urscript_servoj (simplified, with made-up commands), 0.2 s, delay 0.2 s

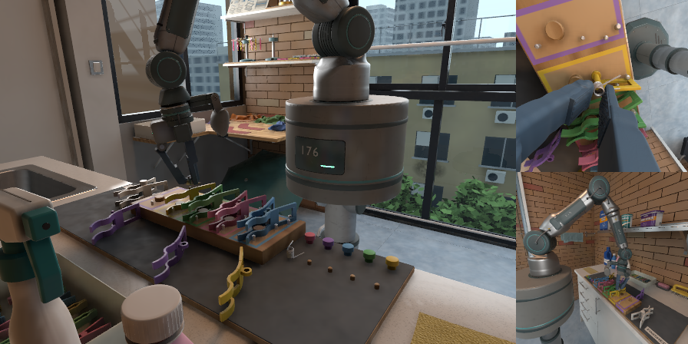R joints 25 45 115 3 28 -84, 440 -185 103, -12 8 -99, -82 55 14, 13. Torso joints 411. Base. Camera 967 414 347, -76 -58 -28, -60 80 -3
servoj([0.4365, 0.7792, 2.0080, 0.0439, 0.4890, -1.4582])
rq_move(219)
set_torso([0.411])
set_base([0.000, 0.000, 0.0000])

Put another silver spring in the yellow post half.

servoj([0.4371, 0.7942, 2.0097, 0.0459, 0.4724, -1.4603])
rq_move(230)
set_base([0.000, 0.000, -0.0001])
